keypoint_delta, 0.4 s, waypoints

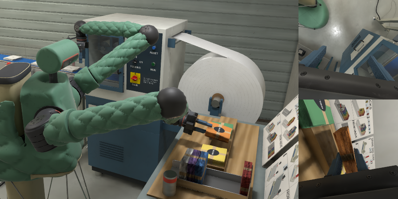R 331 722 1389, 93 14 -33, 13 -99 -4, 31. L -426 554 2011, 0 100 0, -3 0 100, 110. Base. Camera 837, 2 38 92, 100 -4 0

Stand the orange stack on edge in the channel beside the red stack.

R489411485497513509496526488 L499500500501500501501501501 B500500500
